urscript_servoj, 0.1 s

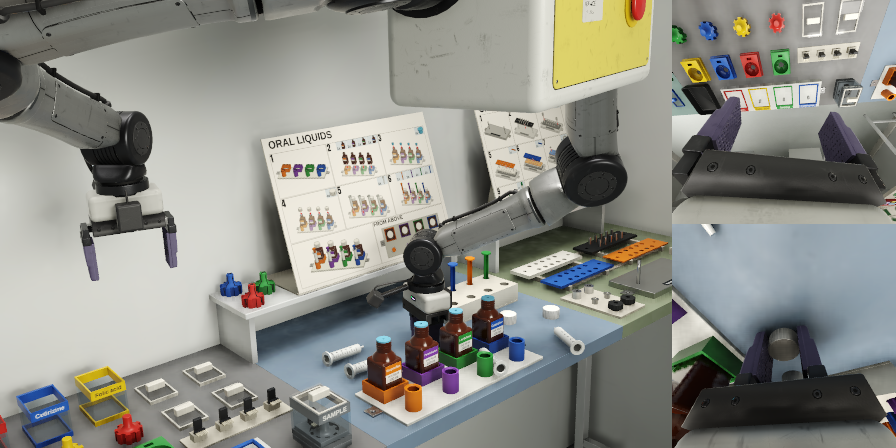R joints 3 30 -34 77 30 -64 -39, 349 -309 866, 0 0 -100, 89 -46 0, 32. L joints 80 46 -110 105 74 -66 36, 472 231 1159, 0 0 -100, -47 -88 0, 94. Torso joints 677. Base. Camera -389 795 1486, 63 -73 -28, -77 -64 -5
servoj([0.0530, 0.5250, -0.5975, 1.3362, 0.5168, -1.1180, -0.6853]) # right
rq_move(169) # right
servoj([1.3905, 0.7952, -1.9255, 1.8337, 1.2978, -1.1432, 0.6312]) # left
rq_move(0) # left
set_torso([0.677])
set_base([0.000, 0.000, 0.0000])

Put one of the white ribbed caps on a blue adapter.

servoj([0.0507, 0.5396, -0.6045, 1.3676, 0.5217, -1.1341, -0.6986]) # right
rq_move(254) # right
